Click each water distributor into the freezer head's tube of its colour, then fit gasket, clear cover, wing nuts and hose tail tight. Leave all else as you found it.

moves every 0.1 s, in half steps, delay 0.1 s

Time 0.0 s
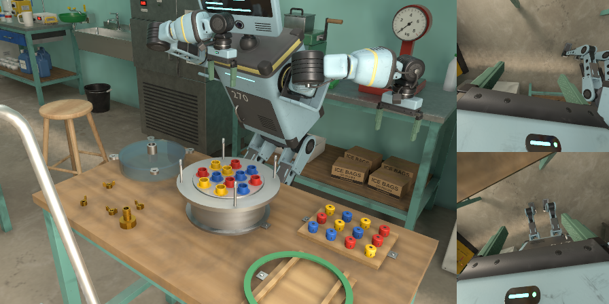C525 R489604622499600500431500573110e426568661 L631624552500600500432500573110e555569546

hold
R500494500e501510490 L500494500e501504496
R501478503e503520478 L500480500e502504492
R502462501e508514475 L500464500499500502500e504494493
R500456500499500502500e511504478 L500458500e506486496
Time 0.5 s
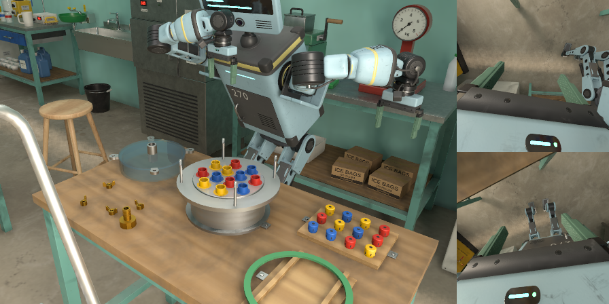C525 R489600623499600499431500573110e426570659 L631621552499600500431500573110e555570545

R500462500e509500484 L502460501e503484497
R500476500500500500500e506506487 L500474500501500498500e499494497
R498496499501500498500e503516490 Le497506497
Re500516494
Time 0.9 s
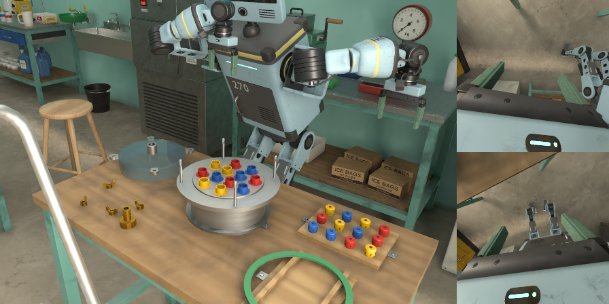C525 R489593623499600499431500573110e429571655 L631614552499600500432500573110e556567544

hold
hold
hold
hold
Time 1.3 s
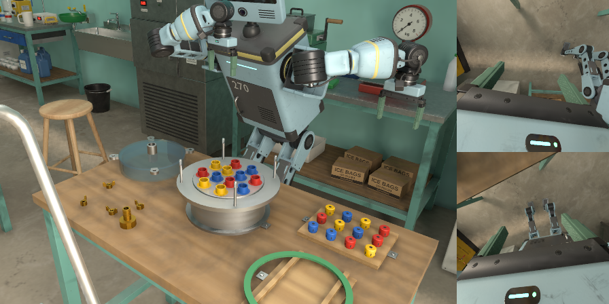C525 R489594623499600499431500573110e429573654 L631614552499600500432500573110e555568544

B501503501
B503508502
B505513504
B507517505
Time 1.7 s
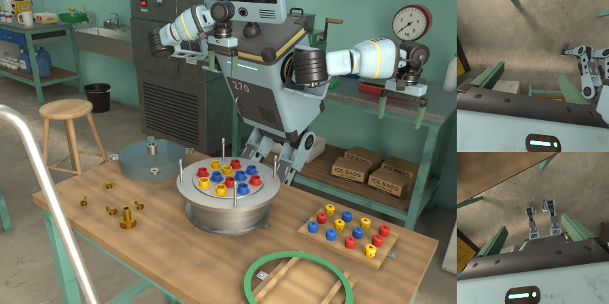C525 R490594621499600499431500573110e429573653 L632614551500600500431500573110e556568543

R501500496 B509520507
B510524508
B511527509
B512531509
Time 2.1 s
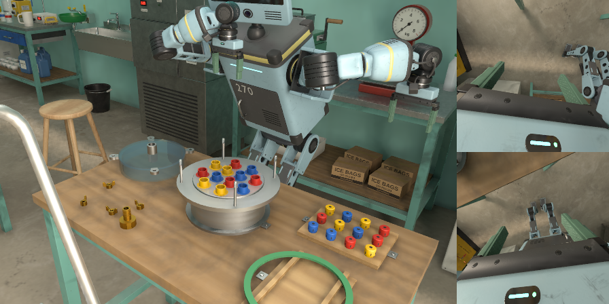C525 R495594610499600499430500571110e433573642 L638614543500600500430500571110e562568534

B514533510
B515535511
B515536512
B515538512
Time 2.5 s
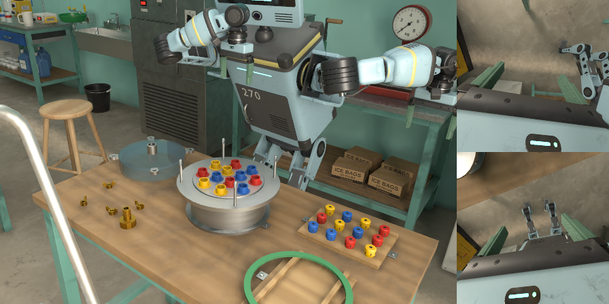C525 R503594594499600499427500569110e440573625 L648614531499600500427500569110e572568521

B515538512
B515538512
B515537512
B515536512
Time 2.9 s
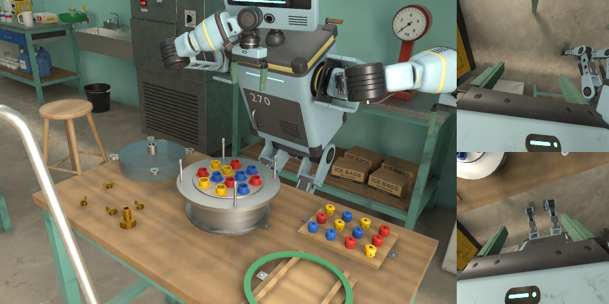C525 R513594576499600499425500566110e448573605 L661614519499600500425500566110e585568506

B514535511
B513533510
B512530509
B511527509
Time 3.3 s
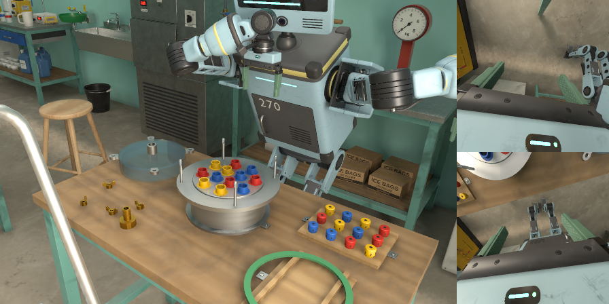C525 R522594560499600499423500564110e457573586 L672614508499600500423500564110e596568492

B510523508
B508519506
B506515505
B504511504
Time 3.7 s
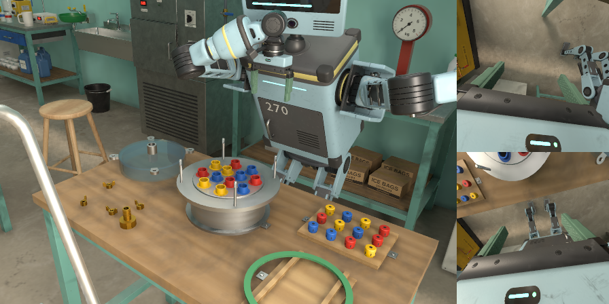C525 R528594550499600499421500562110e463573574 L679614501499600500422500562110e605568483

B503507502
hold
hold
hold
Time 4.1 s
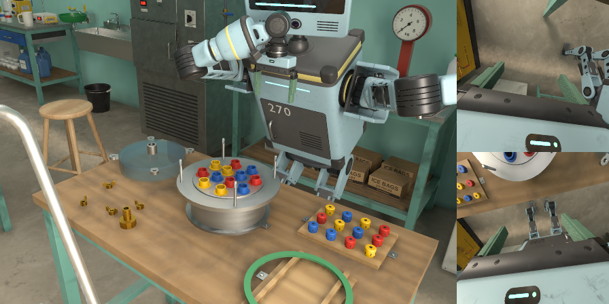C525 R530594548499600499421500562110e465573570 L681614499499600500421500562110e608568480

hold
hold
hold
hold
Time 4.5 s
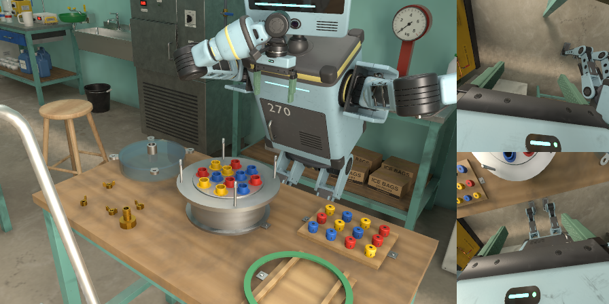C525 R530594548499600499421500562110e465573570 L681614500499600500421500562110e607568480

hold
R481502506e477494518 L501500504509506499500
R458506512e454484540 L501498511520512498500
R431510520e432472566 L499494516530518497500
R412512526e420466590 L500492519539522498500
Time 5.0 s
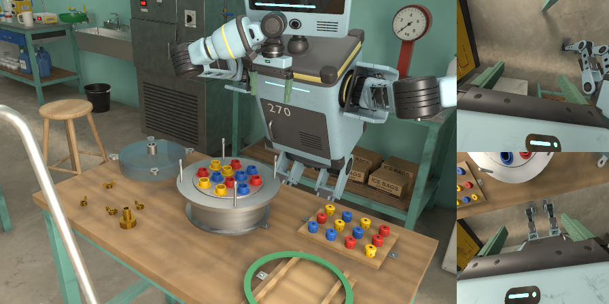C525 R526594549499600499421500562110e461571574 L681614501500600507424496565110e607570480

R402512529e422466603 L503488522545524498500
R400514529e431470610 L507484523551526500500
R400512529e441476611 L510478522552524500500
R400514531e448500601 L512474521555522499500
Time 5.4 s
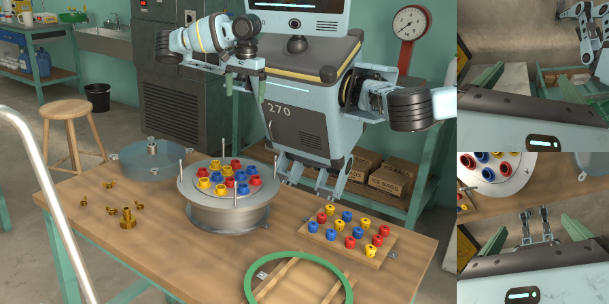C525 R506597555500600499421500561110e444564595 L682611505505592538436474572110e604578478

R398514530e457510595 L512468516554520501500
R398514530e463514593 L510462514556518501500
R398512530e468520591 L511458510556516503500
R400514531 L513456506556512503500
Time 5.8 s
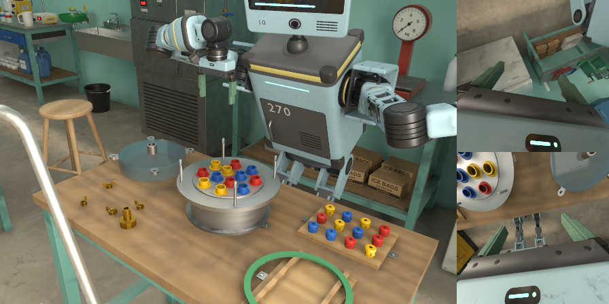C525 R484600562500600499421500561110e434565617 L684605509513570571447445564110e603588477

R400514531 L512450502558508504500
R398516530 L508444496559506505500
R398516530 L506440489558502504500
R400514531e495524561 L503434484558496504500
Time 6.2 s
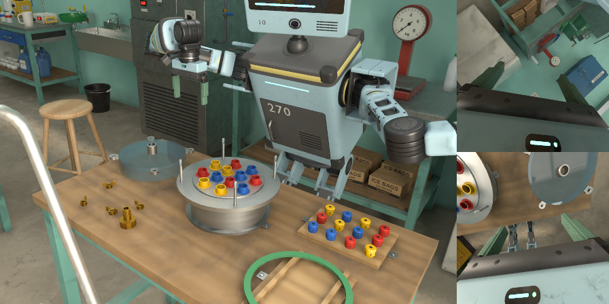C525 R462603568500600499421500561110e430573633 L686594509517534592454420538110e606598477

R405512528e499516556 L500430479557490506500
R414512527 L494424473557486506500
R432512520 L485416463554480503500
R453508514 L472406455552474500500
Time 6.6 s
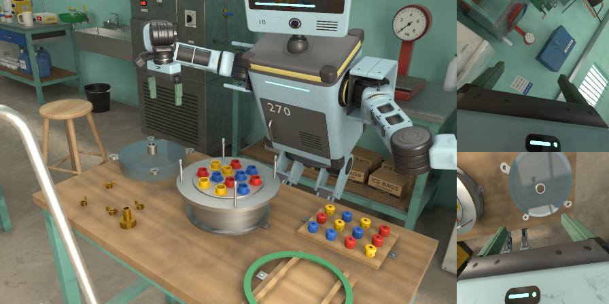C525 R442606574500600500421500561110e429578645 L686579505511493599456410499110e612605478

R477502507 L455398450547468498500
R493500502 L436394446537464495500e527488500
L417402446526462490500e518478497
L401412449517462487500e511482499
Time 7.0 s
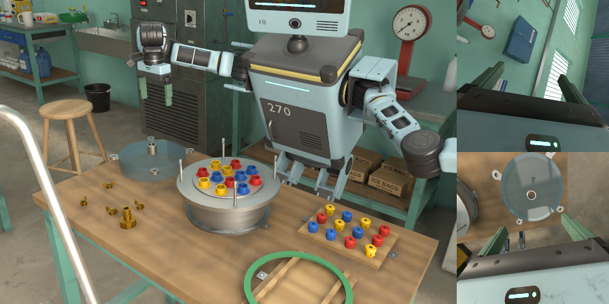C525 R435607576500600500421500561110e429579648 L677557494488461591461418459110e620605478

L387430453509464484500e514504502
L378448456502466480493e525526508
L368474459497470476500e534540511
L362496464492472474487e539542515
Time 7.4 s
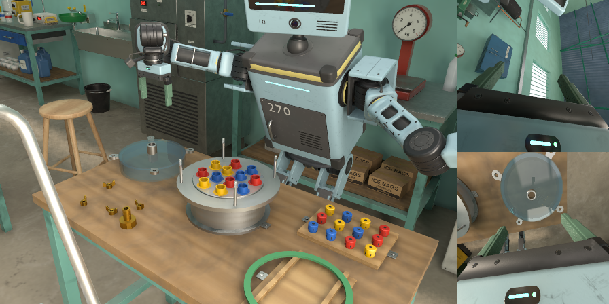C525 R435607576500600500421500561110e429579648 L653542483460457581464426443109e623606479

L363520468488476471500e543540518
L369544470486480470492e548538522
L378564475485484470500e545534523
L384580481481486467493e545528523
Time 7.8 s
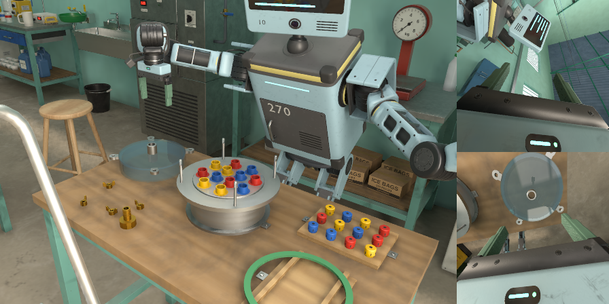C525 R435607576500600500421500561110e429579648 L625546476439474575460429442088e632614483

L393594486479490466500e551522525
L402604491479496466493e547514524
L410610498477500467500e540508519
L417616503474502469493e529506516
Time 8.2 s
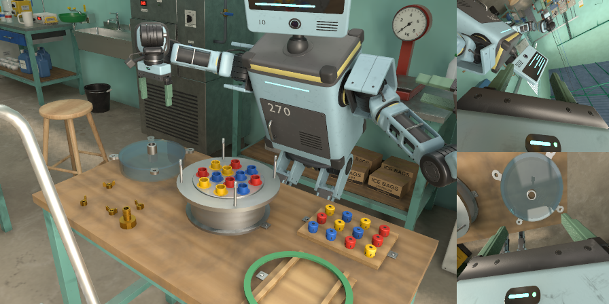C525 R435607576500600500421500561110e429579648 L602565472431500572446433449074e642619488

L422620506473504468500e522502511
L427620510469508467493e523488507
L432624514466514468500e525474502
L438624516462516469493e518466497
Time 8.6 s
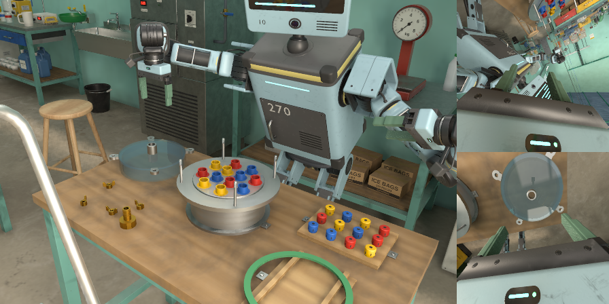C525 R435607576500600500421500561110e429579648 L585591473437531571429439465060e647619490

L443622515459520470500e503464490
L447614514457522471493e490470486
L453606510454524473500e476482482
L458594507451526476493e468490481
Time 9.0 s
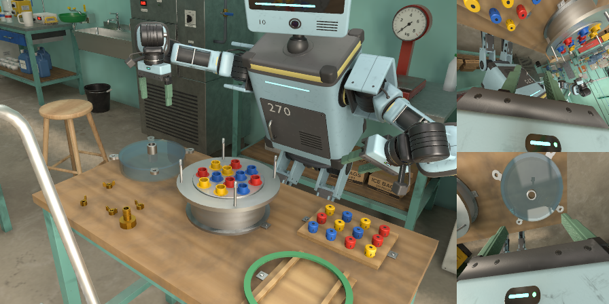C525 R435607576500600500421500561110e429579648 L573617476459563565413451493046e648612489

L461580502452528480500e466490483
L463568497451528482500e461492483
L463558492452530485500e459490483
L464550488452530486500e459490483
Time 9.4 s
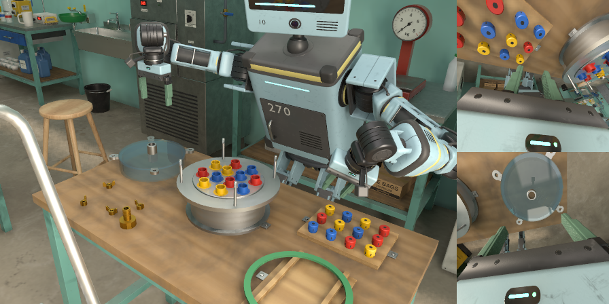C525 R435607576499600500421500561110e429579648 L564635477483588544409469526039e640610485

L465536484453528489500e461492485
L467526485458526493500e466486487
L469516486464524495500e470486490
L475514488470520495500
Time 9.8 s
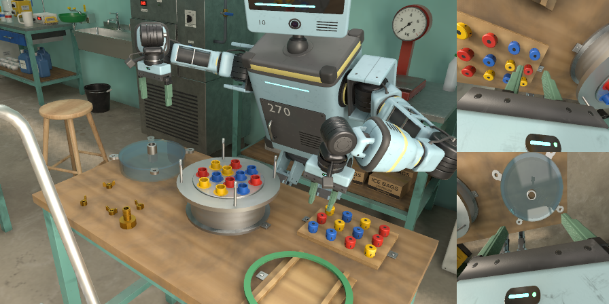C525 R435607576500600500421500561110e429579648 L557643474497599514416490553039e632608481

L485524493482510496500
L496538499
L500538500499500502500
L502526501
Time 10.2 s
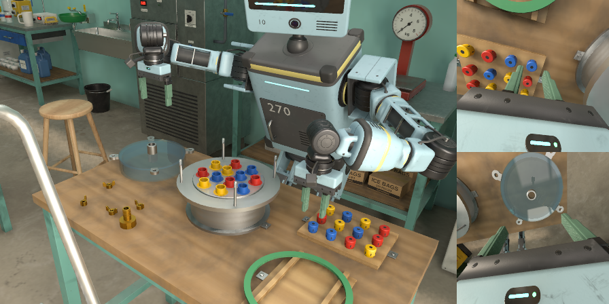C525 R435607576500600500421500561110e429579648 L553649472501600500421501561039e628609481

L500512500
L500504500
hold
hold
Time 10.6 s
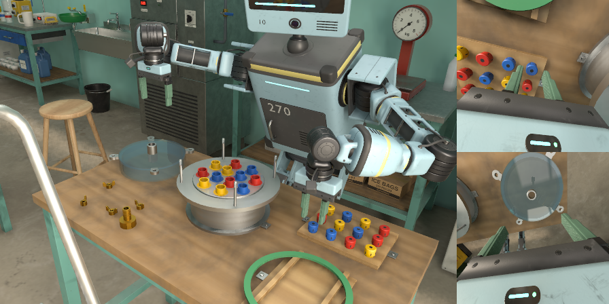C525 R435607576500600500421500561110e429579648 L553652472500600500421500561039e629610481

hold
L503514503
L507530504501500498500
L507536504
L504532501
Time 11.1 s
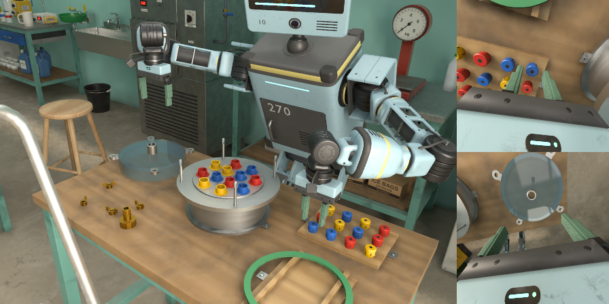C525 R435607576500600500421500561110e429579648 L554655473500600500421500561039e630611481

L500518500
hold
hold
L500500500500500500476
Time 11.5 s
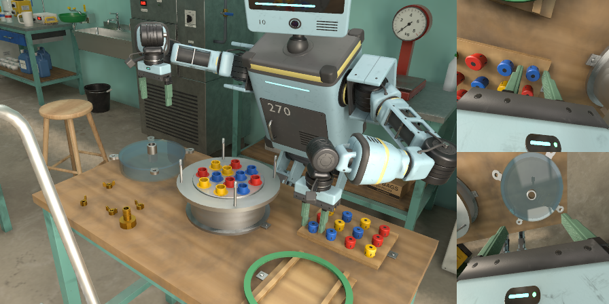C525 R435607576500600500421500561110e429579648 L554660473501600500421500561039e630613482

hold
hold
hold
hold
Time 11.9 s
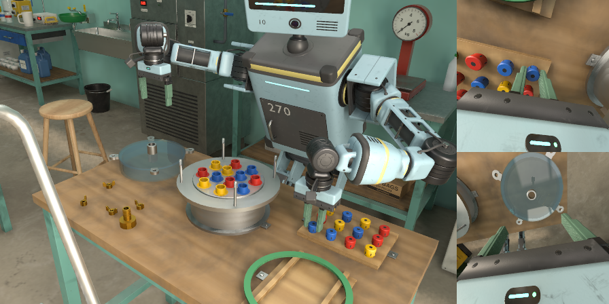C525 R435607576500600500421500561110e429579648 L554660473501600500421500561025e630613482

hold
L500478500
L498452499
L492426504
L483408507e475458486
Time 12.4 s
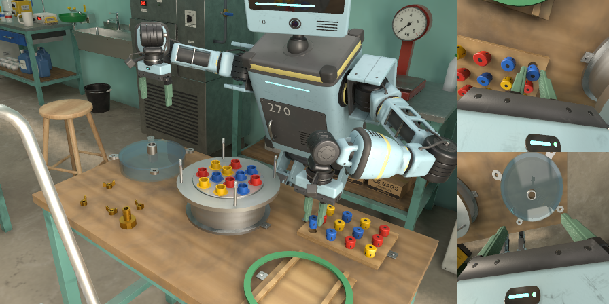C525 R435607576500600500421500561110e429579648 L554653473501600500421501561025e630611481

L468400513e468434481
L458402518502500501500e459418483
L451402520e456412488
L447406521e449412494
